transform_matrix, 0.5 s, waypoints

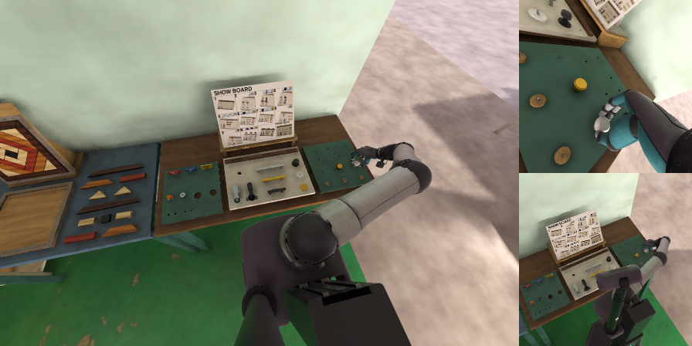R 436 -507 908, 0 0 -100, 86 50 0, 24, tips 15 25 124, 24 64 126, 6 65 125, -10 40 60, -21 41 54. Base. Head -12 60. Camera 7 137 1751, 49 -10 -87, -20 -98 0
matrix: -0.503 0.864 0.000 0.436 0.864 0.503 0.000 -0.507 0.000 0.000 -1.000 0.908; gripper: 0.024; thumb: 0.015 0.025 0.124; index: 0.024 0.064 0.126; middle: 0.006 0.065 0.125; ring: -0.010 0.040 0.060; little: -0.021 0.041 0.054
base: 0.000 0.000 0.000
head: -0.201 1.049

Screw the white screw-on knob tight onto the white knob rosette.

matrix: -0.547 0.837 0.000 0.435 0.837 0.547 -0.002 -0.485 -0.001 -0.001 -1.000 0.967; gripper: 0.010; thumb: 0.017 0.043 0.120; index: 0.022 0.054 0.123; middle: 0.006 0.058 0.122; ring: -0.010 0.041 0.057; little: -0.021 0.041 0.052
